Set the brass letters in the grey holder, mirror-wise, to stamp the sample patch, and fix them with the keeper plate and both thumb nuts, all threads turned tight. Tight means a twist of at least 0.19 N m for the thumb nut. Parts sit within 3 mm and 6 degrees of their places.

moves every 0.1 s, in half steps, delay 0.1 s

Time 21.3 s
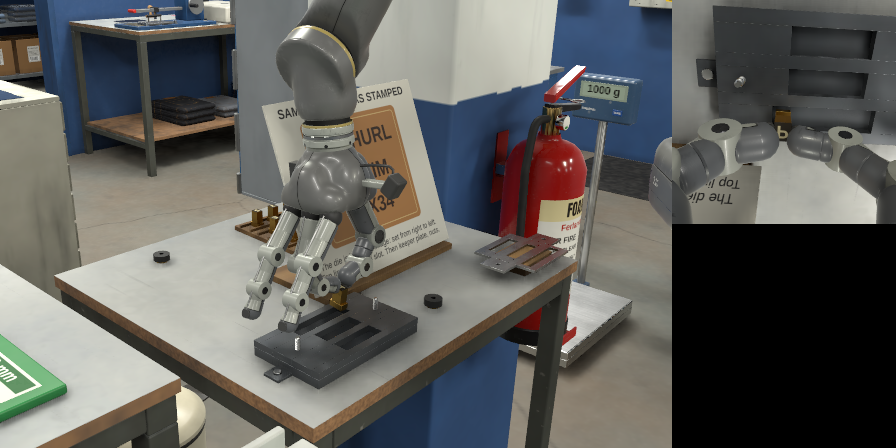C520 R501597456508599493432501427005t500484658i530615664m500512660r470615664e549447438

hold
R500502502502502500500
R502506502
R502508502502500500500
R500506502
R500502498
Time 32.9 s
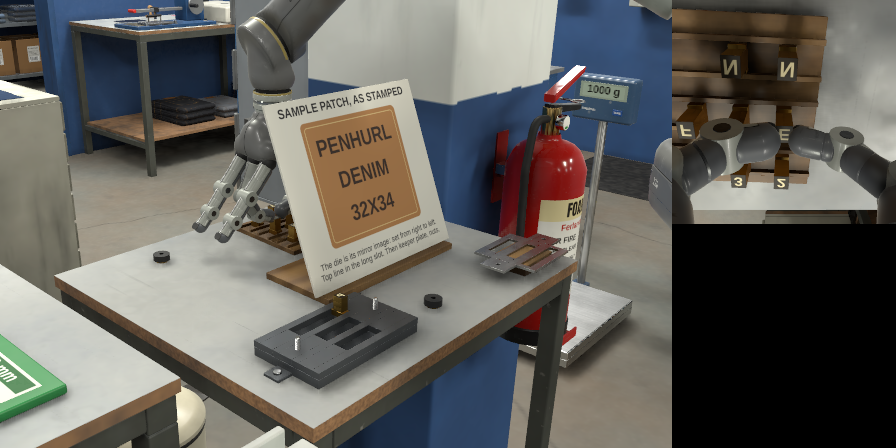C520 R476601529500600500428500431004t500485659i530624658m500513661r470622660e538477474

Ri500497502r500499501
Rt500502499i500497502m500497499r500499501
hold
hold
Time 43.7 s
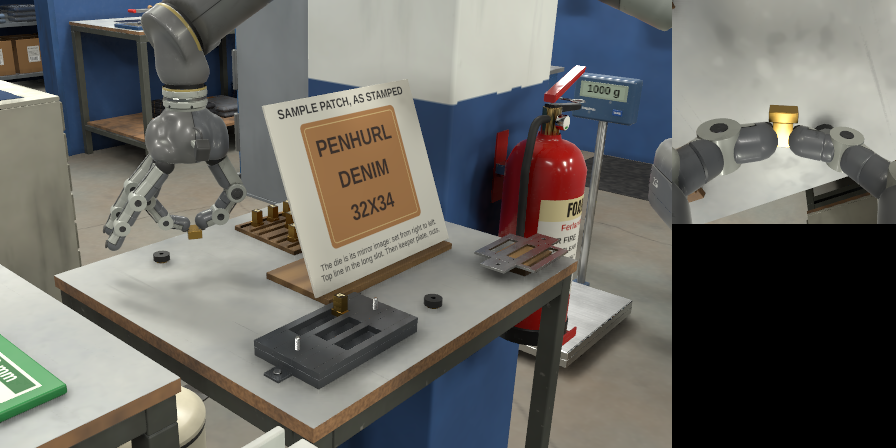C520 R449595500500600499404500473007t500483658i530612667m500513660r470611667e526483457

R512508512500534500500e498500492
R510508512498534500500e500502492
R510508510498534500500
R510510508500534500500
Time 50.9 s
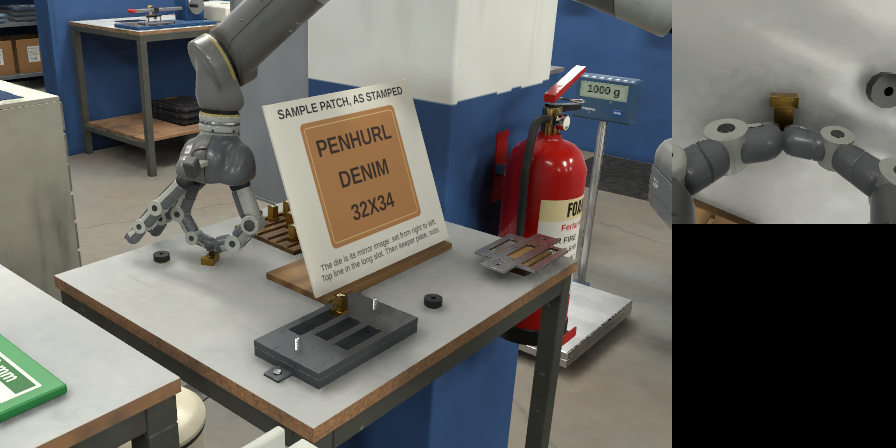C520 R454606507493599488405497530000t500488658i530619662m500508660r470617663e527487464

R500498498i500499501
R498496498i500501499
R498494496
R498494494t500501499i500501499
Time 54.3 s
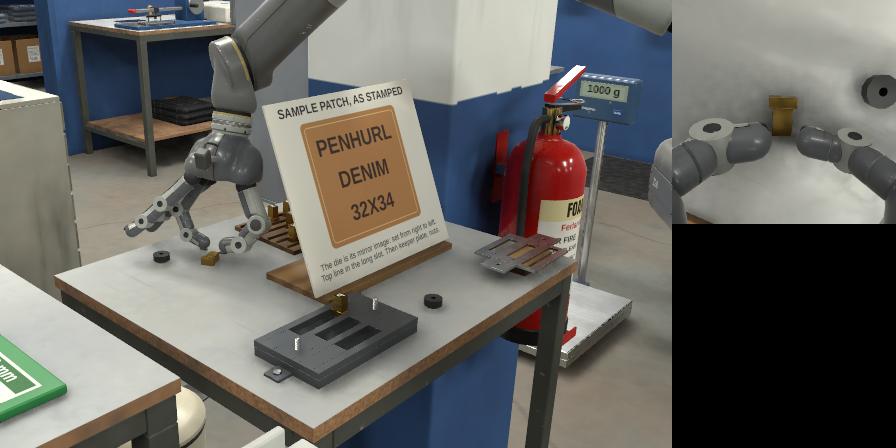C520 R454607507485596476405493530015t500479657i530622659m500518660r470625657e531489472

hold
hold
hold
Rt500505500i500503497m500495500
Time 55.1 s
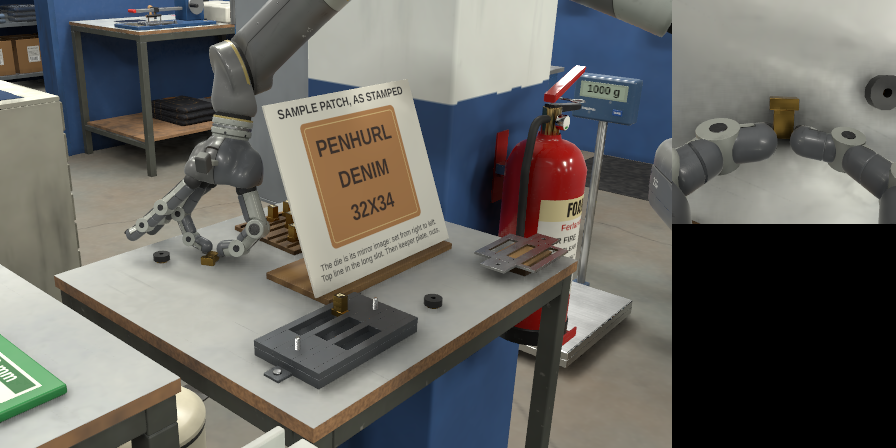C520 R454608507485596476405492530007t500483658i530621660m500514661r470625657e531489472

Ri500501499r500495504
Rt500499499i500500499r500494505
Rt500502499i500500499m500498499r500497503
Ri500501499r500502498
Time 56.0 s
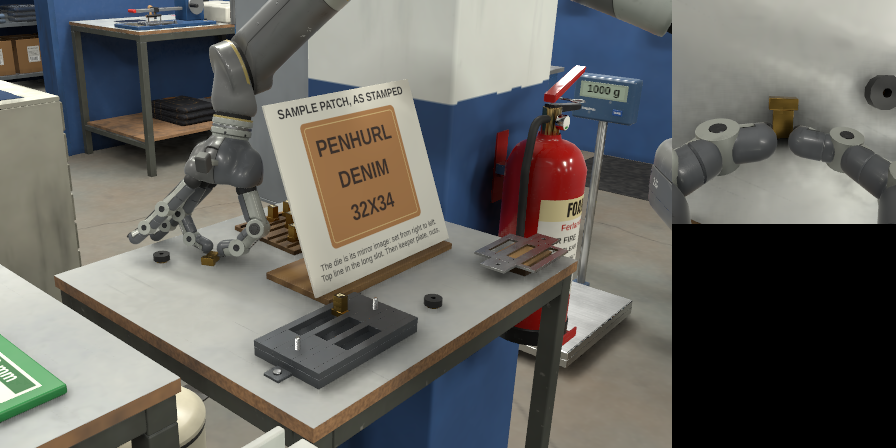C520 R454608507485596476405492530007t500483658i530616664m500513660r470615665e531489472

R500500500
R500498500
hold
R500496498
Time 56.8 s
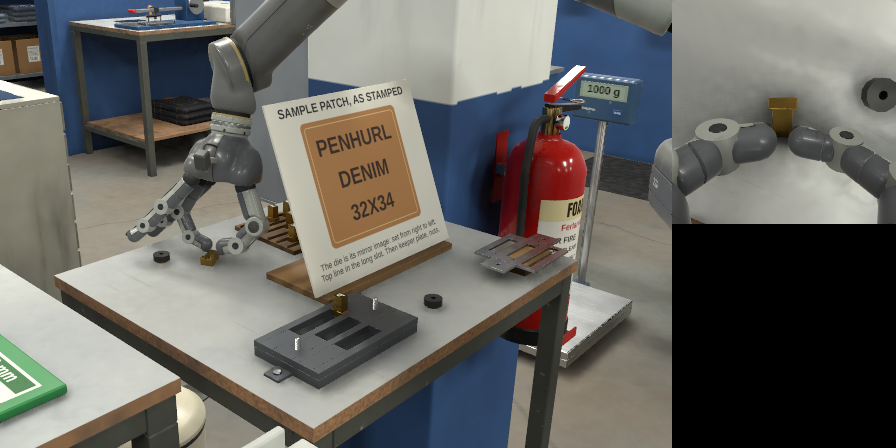C520 R454606506485596476405492530007t500483658i530616664m500513660r470619662e531487471

R498492492
R498492492
R498494494
hold
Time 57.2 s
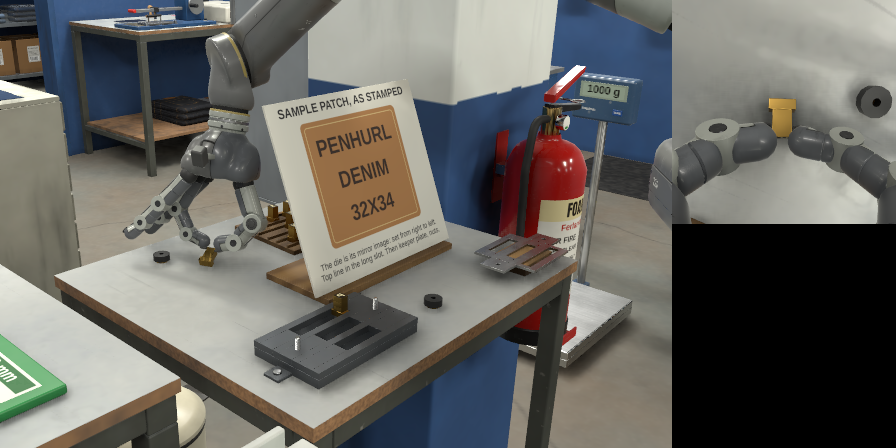C520 R453604504485596476405492530007t500483658i530616664m500513660r470619662e531486470

hold
hold
R500498494512500494500
R498496490524500489500
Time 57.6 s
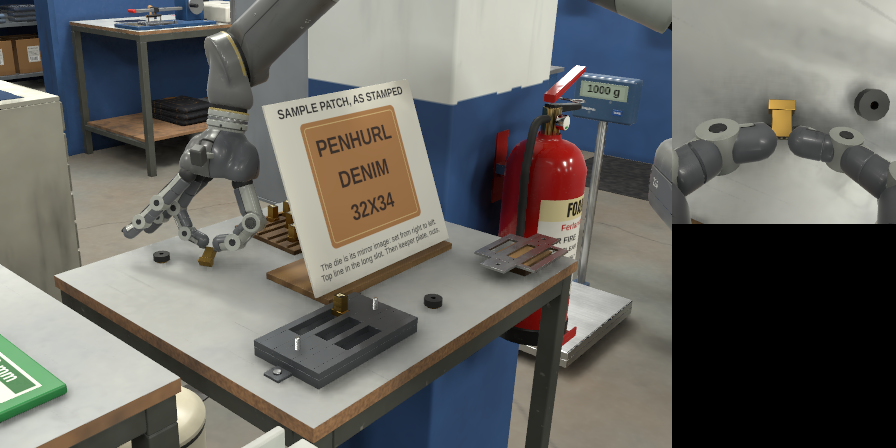C520 R454604505486596477405493531007t500483658i530616664m500513660r470619662e530485468

R495494484530500487500
R496494486532500487500t500502499i500503498m500499500
R496496488532500487500e473500419
R496496488530500487500e475508419
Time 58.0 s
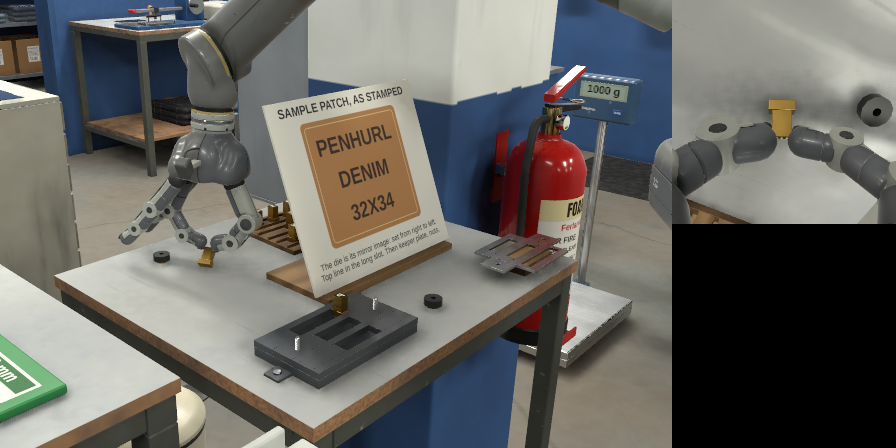C520 R453603502495600499405496529007t500483658i530617663m500513660r470619662e525483452

R496498486530500487500m500498499e477516421
R496500486532498487500e479520427
R496500486532498487500e481526429
R496500488530500487500
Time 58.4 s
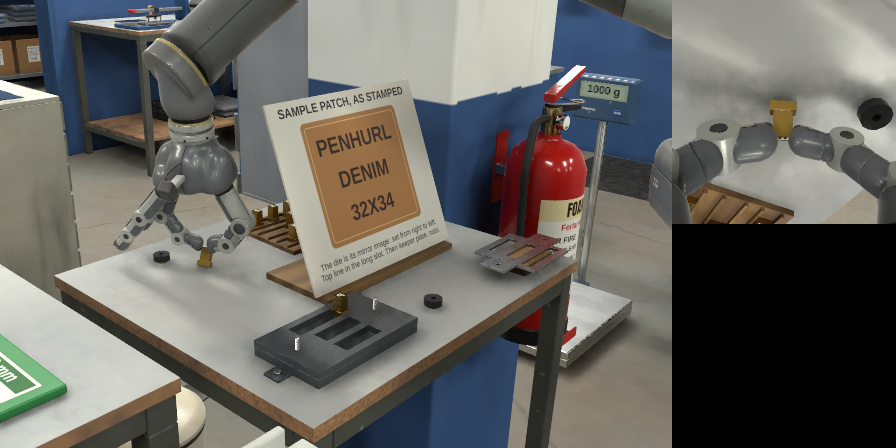C520 R452603500504598521404498528007t500483658i530619662m500513660r470619662e520487436

R496502488518500491500
R498502490
R500502496502500500500
R498504494
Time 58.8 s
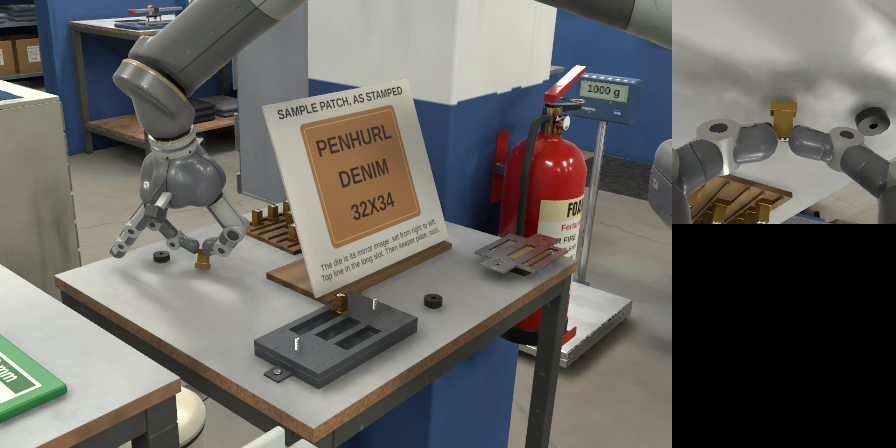C520 R452603498509595531404500529007t500483658i530619662m500513660r470619662e519490431

hold
hold
hold
hold
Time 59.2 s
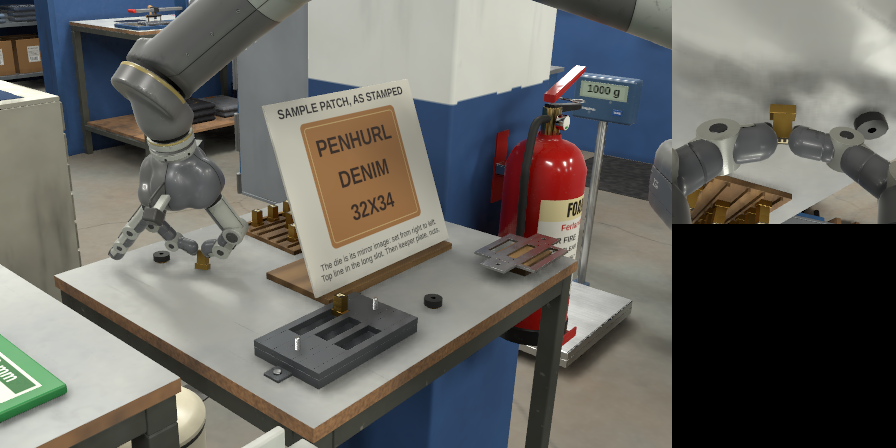C520 R451603497509595531404500528007t500483658i530619662m500513660r470619662e519491430

Rt500501500m500499500
Rt500499500m500501500
Rt500497500m500503500
Rt500496500m500504500
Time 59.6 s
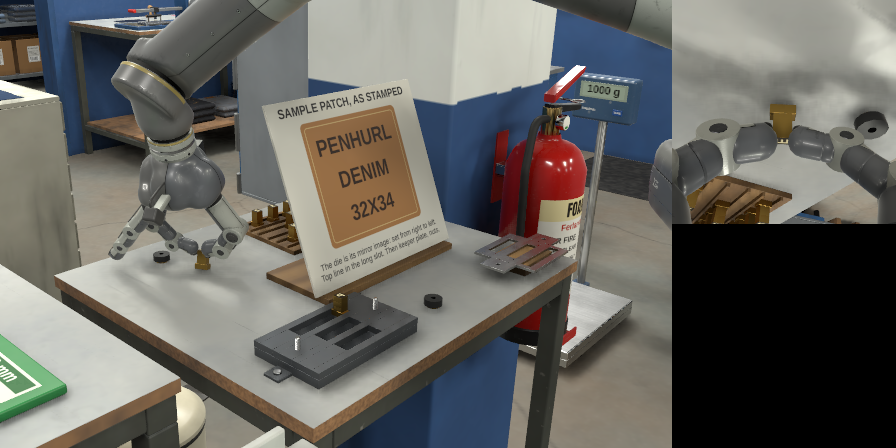C520 R451603497509595531404500528007t500483658i530619662m500514660r470619662e519491430

Rt500497500m500504500
Ri500503497r500503498
Ri500504496r500504496
Ri500505496r500505496
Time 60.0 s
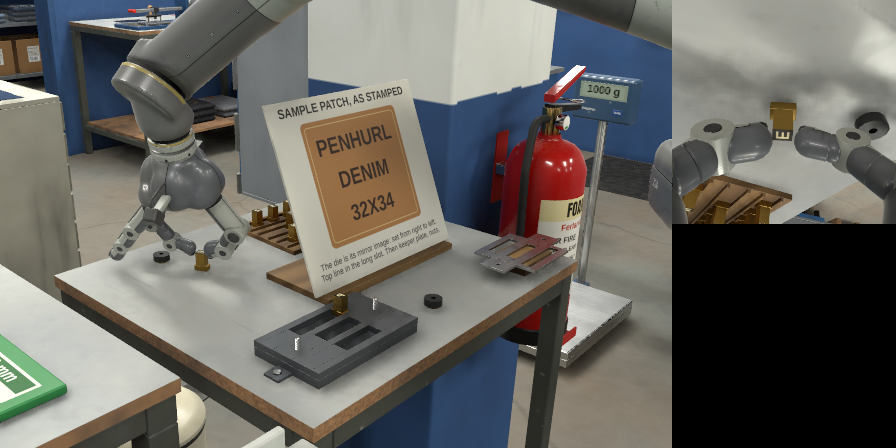C520 R451604497509595531404500528015t500480658i530620661m500518660r470620661e519491430

R500496498r500505496
R500490498i500502498
R500482500
R502478502
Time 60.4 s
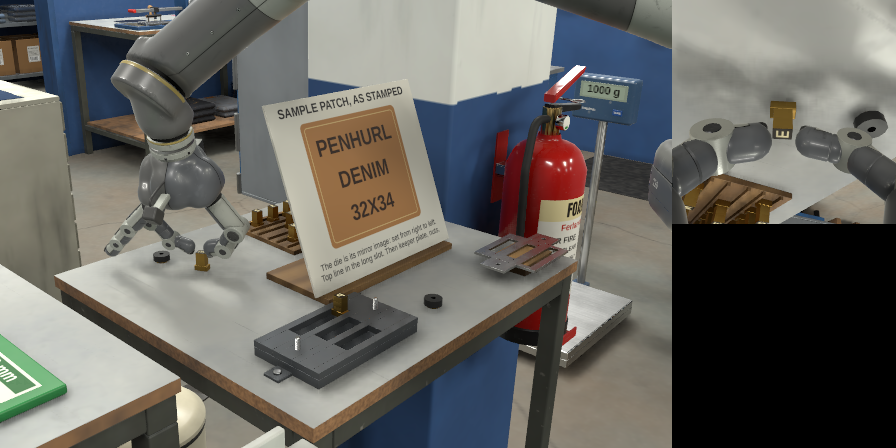C520 R451602497509595531404500528015t500479658i530624658m500518660r470624658e519489430

R502486500
R500496500
hold
hold
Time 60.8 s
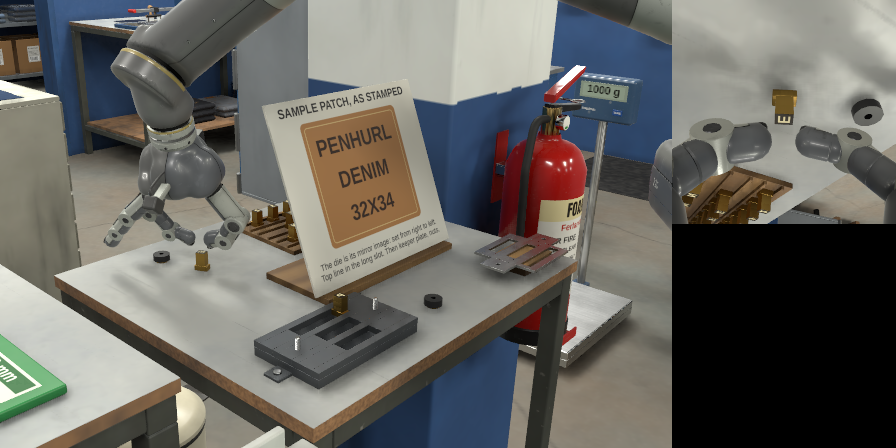C520 R451600497509595531404500528015t500479658i530624657m500518660r470625657e520488430

R502498502490490502500
R502494502478478505500t500501499i500497503m500498499r500498502
R502492506474474505500t500501500i500501500m500499500r500500499
R502496504474474503500i500498502m500498499r500499501
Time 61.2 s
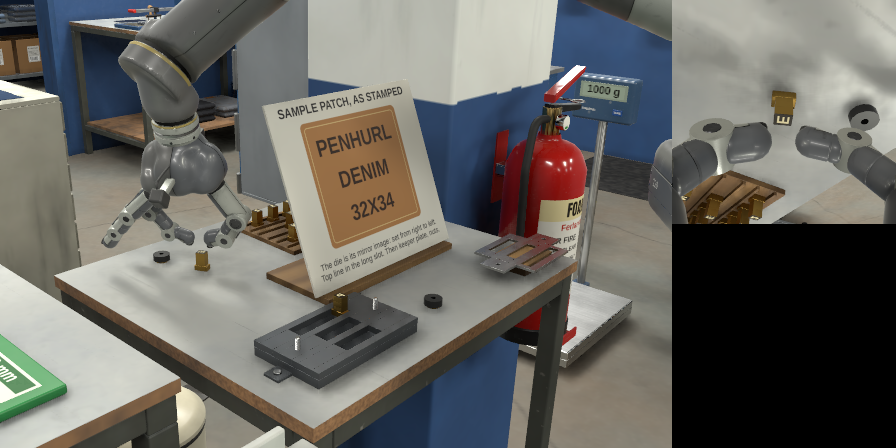C520 R451599497504597522402500518014t500480657i530623658m500517660r470624657e522483438

R500498502476472503500t500501500i500496503r500497502
R500496502478472503500t500501500r500498501
R500498502480470501500i500505496m500501501r500503497
R498500502484468499500i500506495m500501501
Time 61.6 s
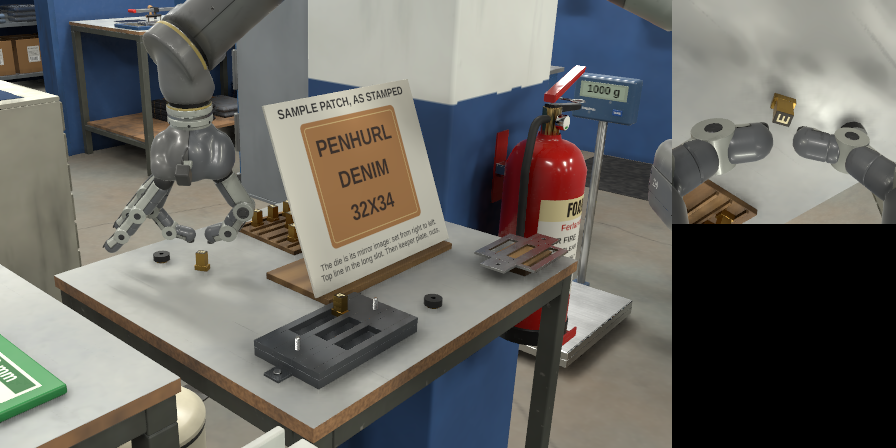C520 R451598497500600506400500496012t500481658i530616664m500516659r470620661e526481450

R500502502492466498500i500504496
R502500502498464500500i500505496
R500498498500464500500
R500500500500464500500i500503497
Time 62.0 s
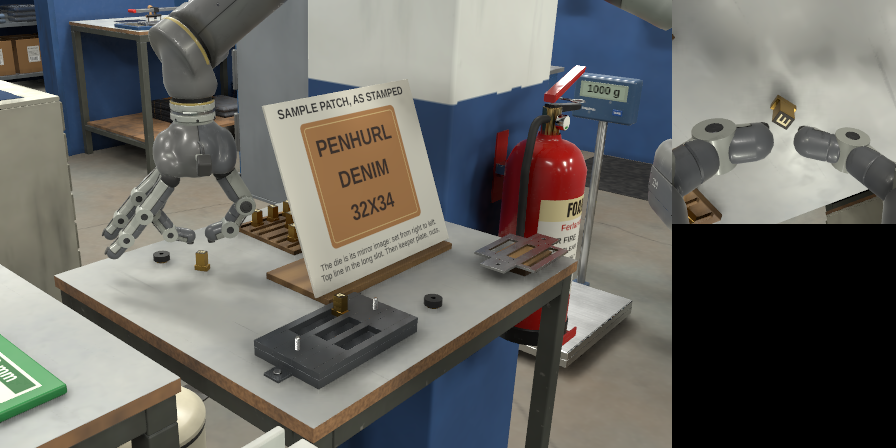C520 R451598497500600500405500468013t500481658i530620662m500517660r470624657e527481455

R500502500500464500500i500505496
R500502502500464500500
R500500500500466500500i500505496
R500502500500466500500i500504496
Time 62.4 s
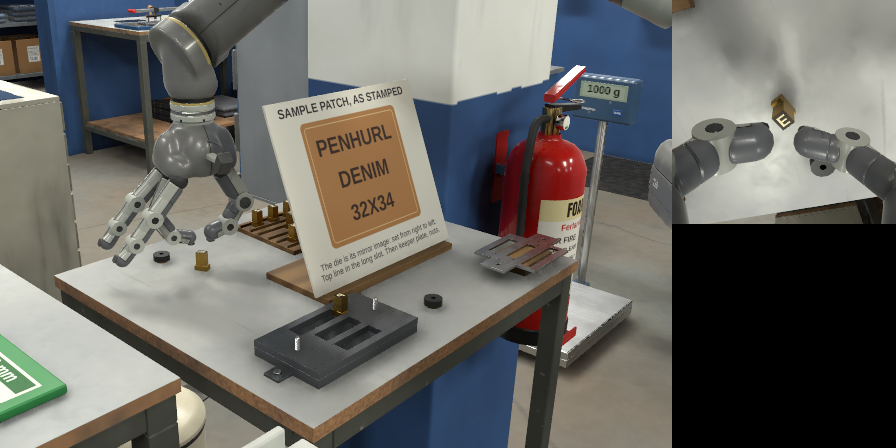C520 R451599498500600500418500443013t500481658i530622659m500517660r470624657e528481457

R500502498500464500500i500502498
R500502500500464500500
R500502502500464500500
R500502500500464500500
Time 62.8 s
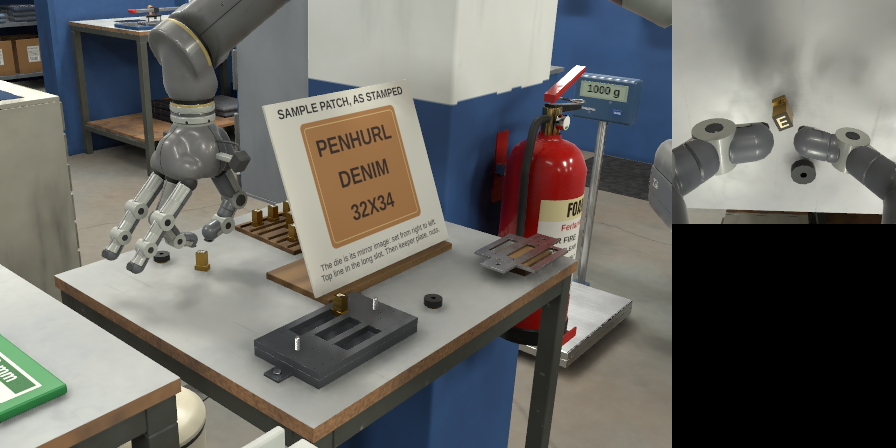C520 R451599497500600500437500422013t500481658i530625657m500517660r470624657e529481460

R500502500500464500500
R500504500500464500500
R500506500500468500500
R500506498500472500500
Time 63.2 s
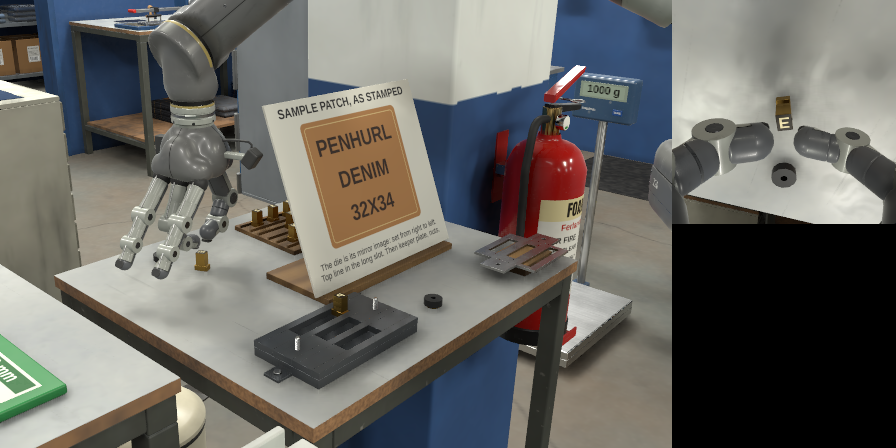C520 R451600497500600500461500408013t500481658i530625657m500517660r470624657e529482462

R500502500500482500500
hold
hold
hold
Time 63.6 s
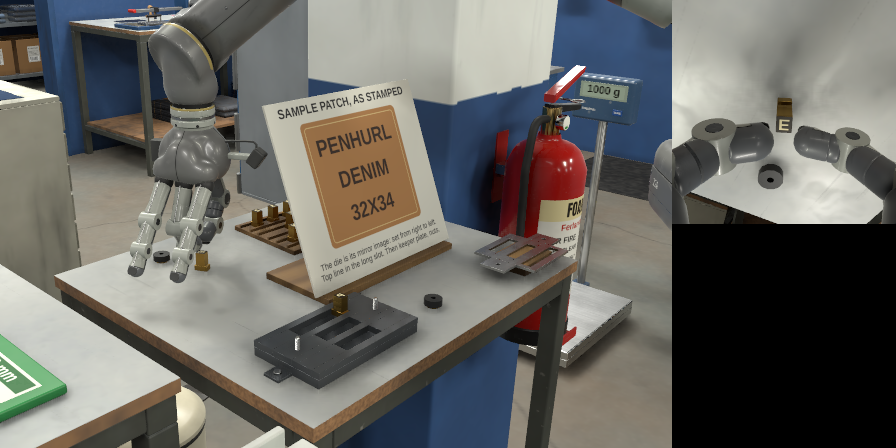C520 R451601497500600500472500404013t500481658i530625657m500517660r470624657e530482463

R500508498
R502514498
R502512498
R500508500500502500500
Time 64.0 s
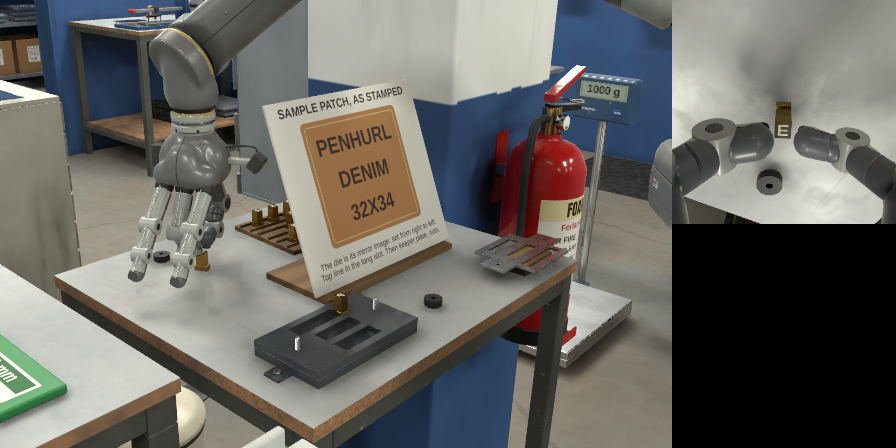C520 R451603497500600500471500404013t500481658i530625657m500517660r470624657e529483463

R500504500
hold
hold
Rt500504500m500496500
Rt500505500m500495500
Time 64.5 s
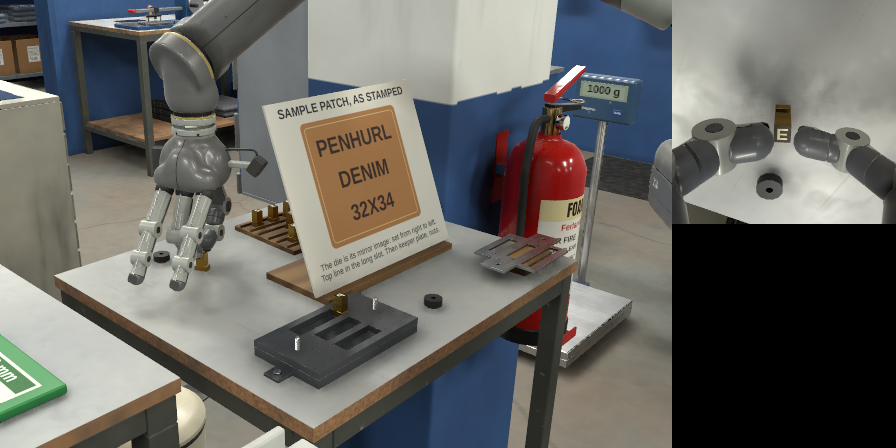C520 R451603497500600500471500404011t500482658i530625657m500516660r470624657e529483463

Rm500495500
Rt500504500m500495500
Rt500499500m500499500
Rt500500499i500496503m500497498r500497503
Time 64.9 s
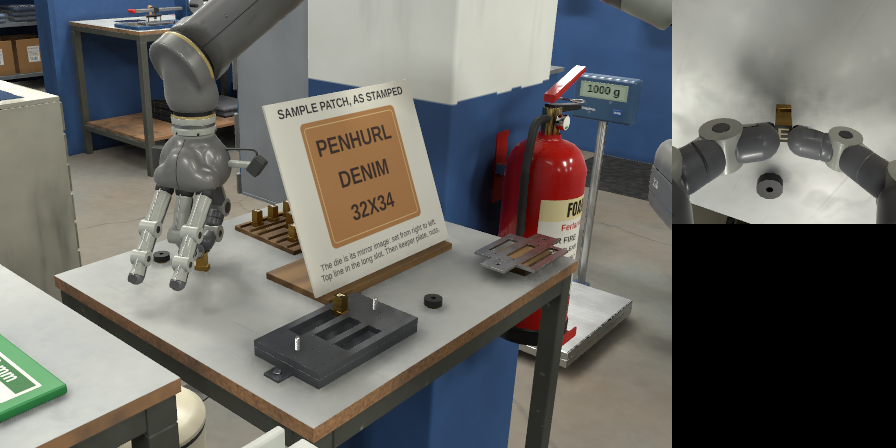C520 R451603497500600500471500404005t500485658i530625657m500512661r470624657e529483463

Ri500493506r500493506
Rt500502499i500493506m500496498r500493506
Ri500493506m500497499r500494505
Ri500493505r500495504
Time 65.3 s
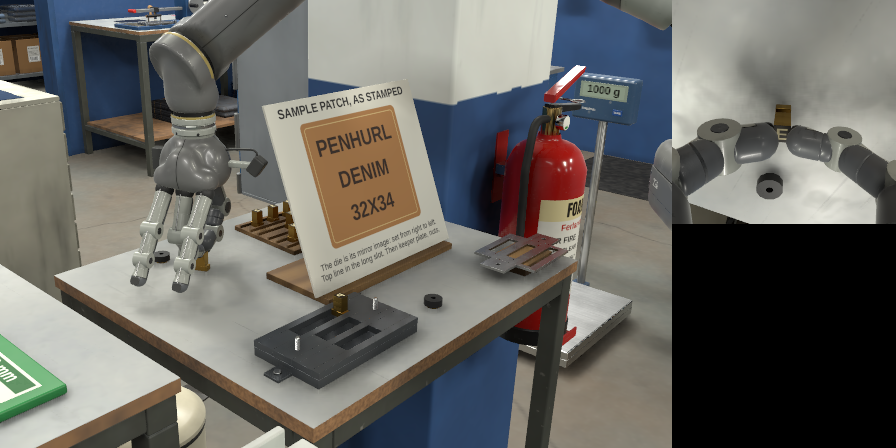C520 R451603497500600500471500404005t500484658i530617663m500512660r470618663e529483463

Ri500496503
hold
R500498500i500497502
R500496500
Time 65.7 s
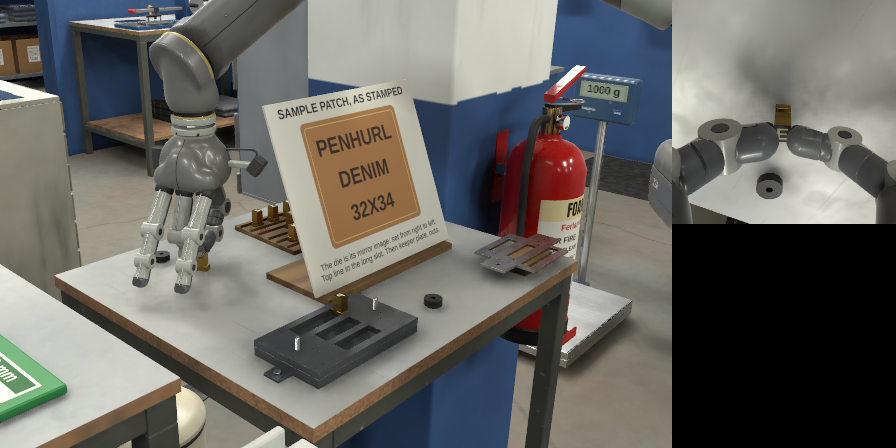C520 R451603497500600500471500404005t500484658i530613667m500512660r470614666e529483463

R500494500
R500488500
R500480500
R500470500
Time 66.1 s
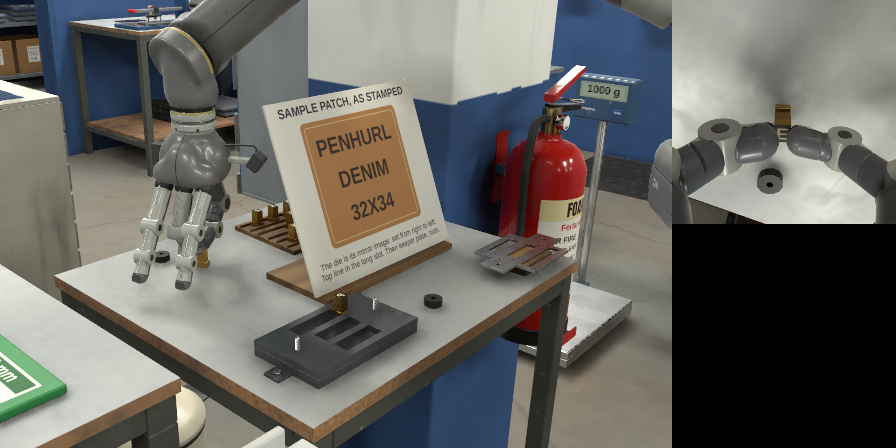C520 R451601497500600500471500404005t500484658i530611668m500512661r470614666e530481462

R500464500e504482490
R498460502
R496462504
R496476504
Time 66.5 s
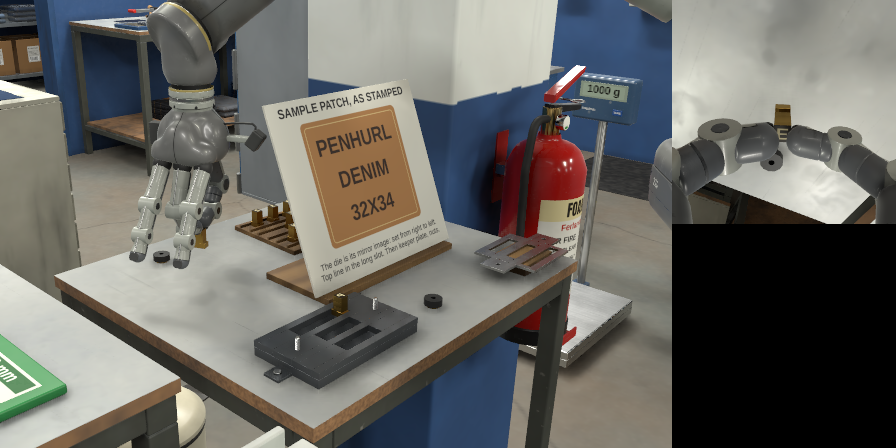C520 R451592497500600500471500404005t500484658i530611668m500512661r470614666e531478461

R498492502
hold
hold
R490484498
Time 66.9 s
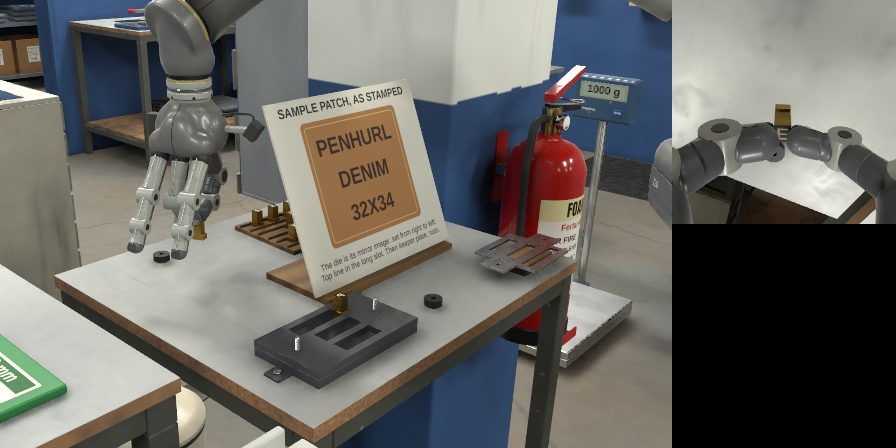C520 R451591498500600500471500404005t500484658i530611668m500512661r470614666e531478461

R478474493500504500500
R469482469500508502500
R470498443502510504500
R491500422502512504500
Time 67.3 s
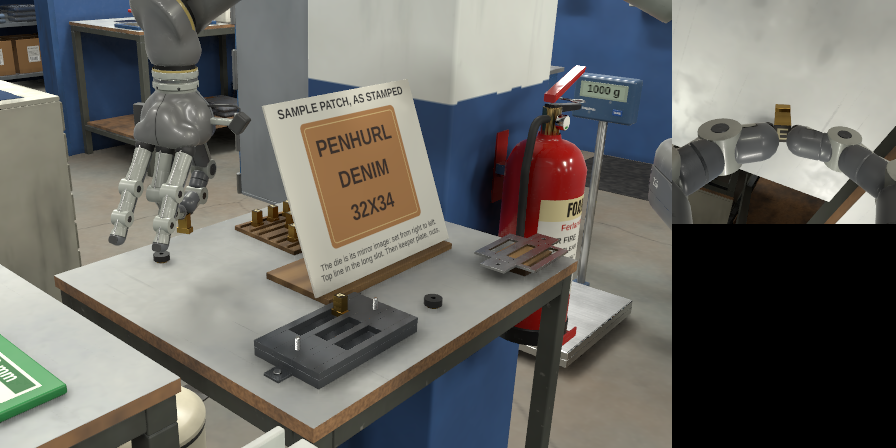C520 R445588491498600501466500406005t500484658i530611668m500512661r470614666e529478457

R517496409502514504500
R539492411502514504500
R551490414500514504500
R559492418500514504500
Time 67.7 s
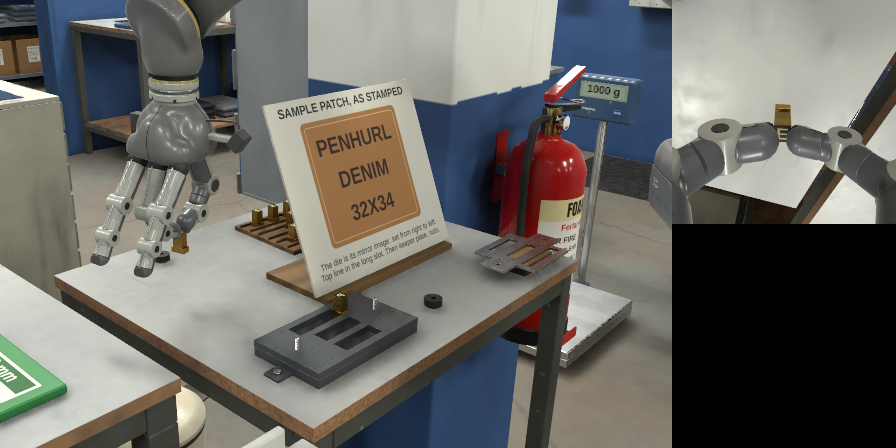C520 R451587471495600502455500410005t500484658i530611668m500512661r470614666e534464446

R563494422502514504500
R570494429502514504500
R578492437502514502500
R589492457502514502500
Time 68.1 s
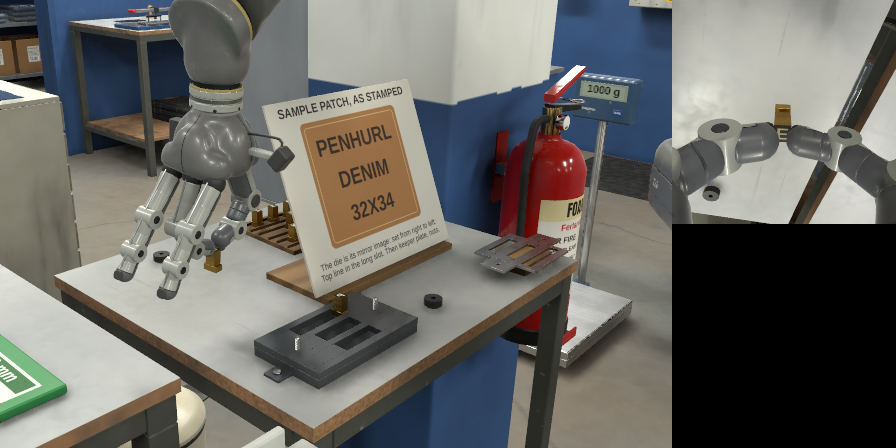C520 R467586455492600505446500416005t500484658i530611668m500512661r470614666e544451435

R593492473502514502500e555450468
R598494487502514502500e555454476
R596498497502514502500e554460486
R586512505502512502500e538474493
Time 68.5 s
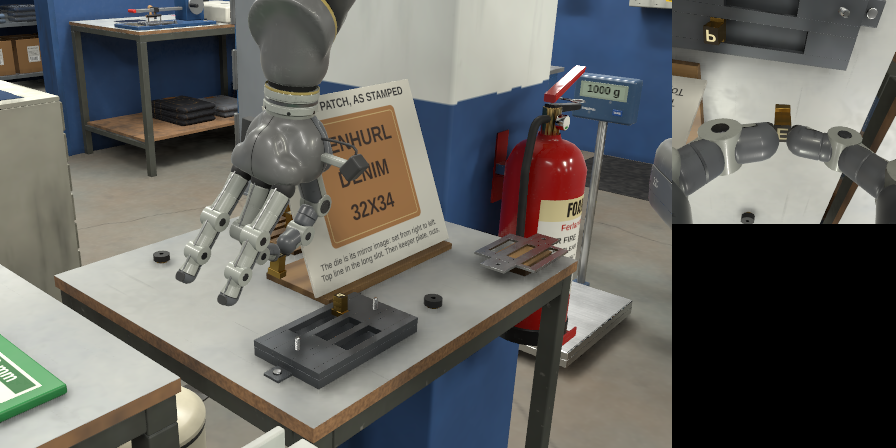C520 R488584452490599508437499423005t500484658i530611668m500512661r470614666e557440430

R570526508502512502500e518488495
R544540506e494504498
R520546505500502498500
R508542504
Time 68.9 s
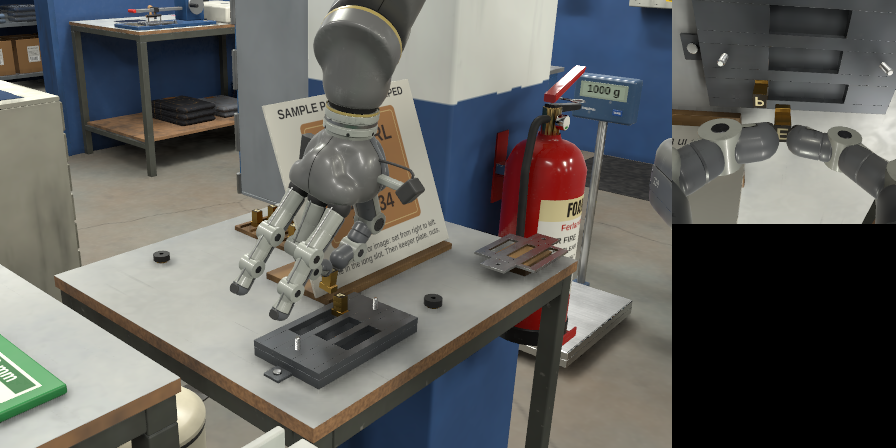C520 R499592453489599509432499426005t500484658i530611668m500512661r470614666e557441430

R504532502
R502516500
hold
hold
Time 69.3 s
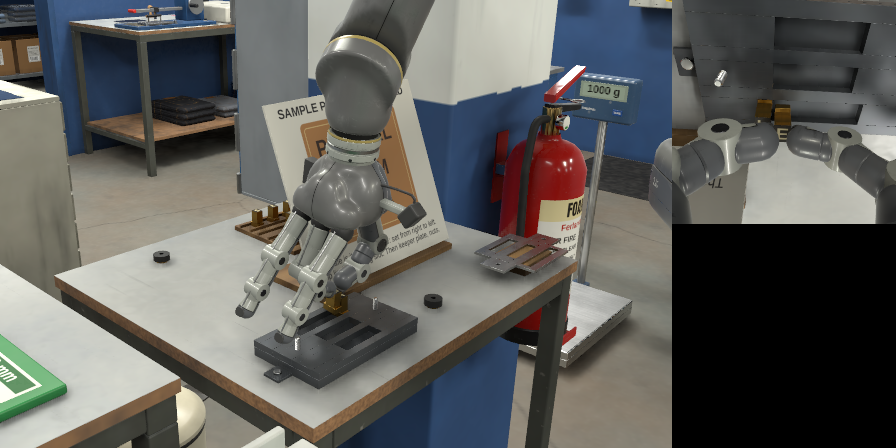C520 R499597453490599509432500426005t500484658i530611668m500512661r470614666e554443430

hold
R500500502
R502504502
R502506502
R502506500
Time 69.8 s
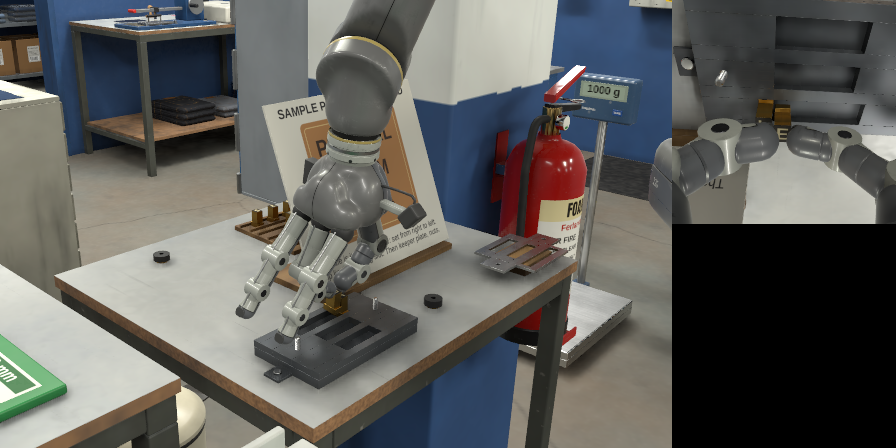C520 R500598453490599509432500426005t500484658i530611668m500512661r470614666e553443431

hold
R502502498
R502502500498500498500
R500504502494500496500
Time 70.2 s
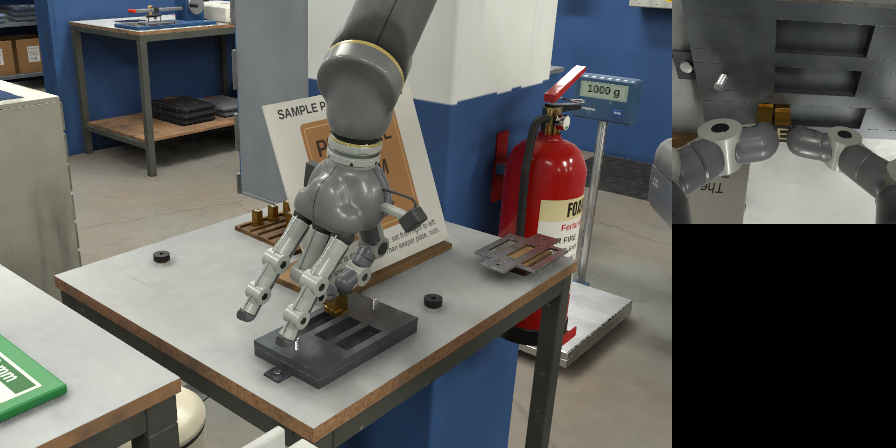C520 R500598453490599509432500426005t500484658i530611668m500512661r470614666e553444431

R498506504492500492500
R496506506490502488500
R496504506490502490500
hold
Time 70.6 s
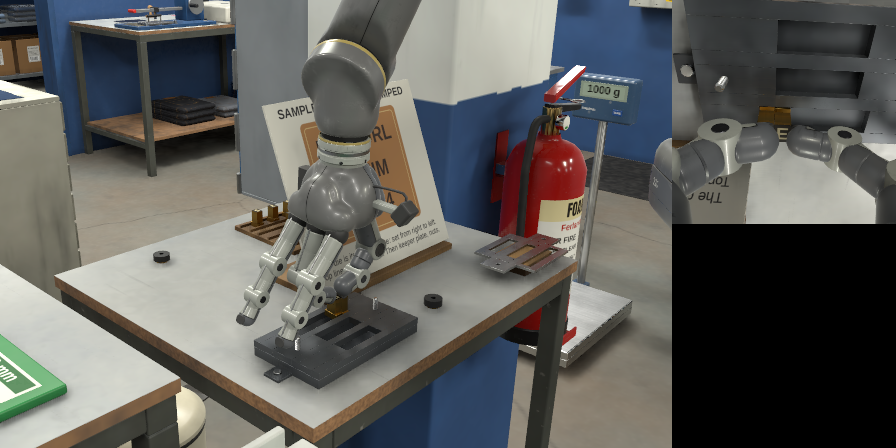C520 R499600454497600502432499427005t500484658i530611668m500512661r470614666e551446437

Rm500496497
hold
hold
hold
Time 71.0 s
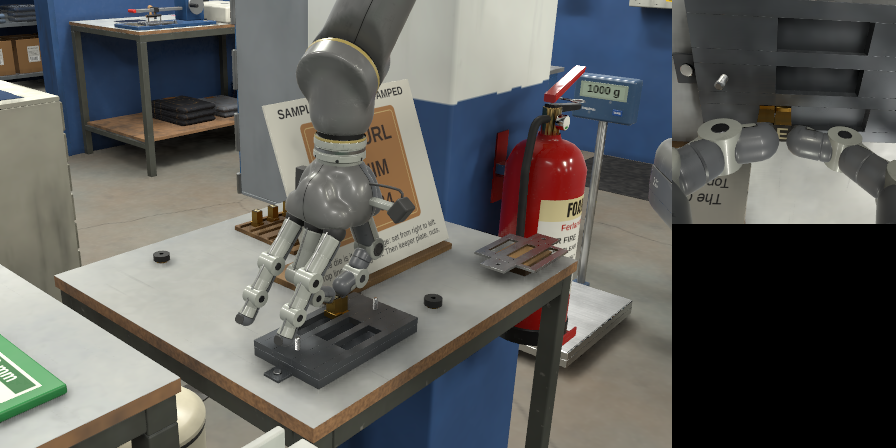C520 R499600454497600501432499427005t500484658i530611668m500512660r470614666e550446438

Rt500501500m500497499
Rm500499500
Rt500499500m500501500
Rt500497500m500503500
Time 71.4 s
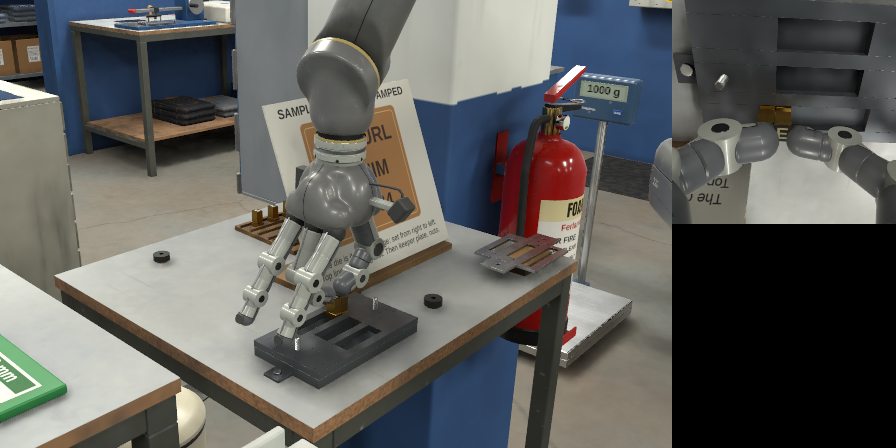C520 R499599454497600501432499427005t500484658i530611668m500512660r470614666e550446438

Rt500496500m500504500
Rm500503500
Rt500497500
hold
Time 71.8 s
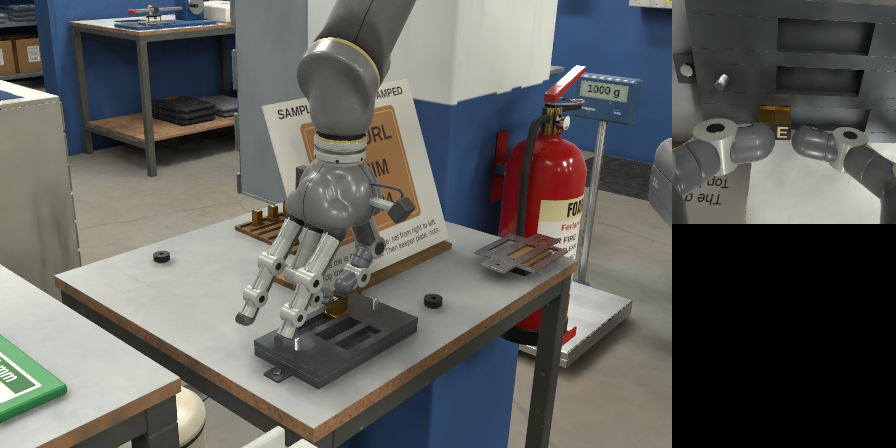C520 R499600454497600501432499427012t500481658i530611668m500516660r470614666e550446438

hold
R500496500
R500490500
R496474498500498498500t500501500i500506496m500501500r500504497
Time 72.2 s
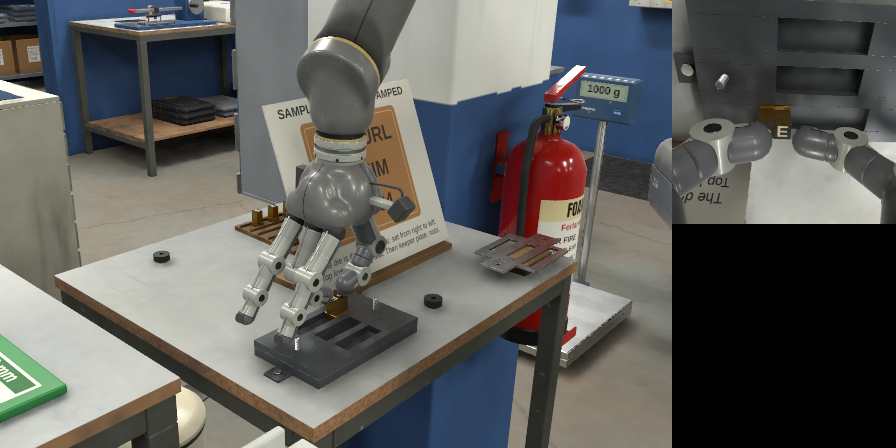C520 R499599454497600501432499427013t500480658i530611668m500516660r470614666e551445438

R484462497i500510493r500507494
R454466492498502498500i500511492r500508493
R428480489498502496500i500507494r500506495
R408494491496500494500i500504496r500504496
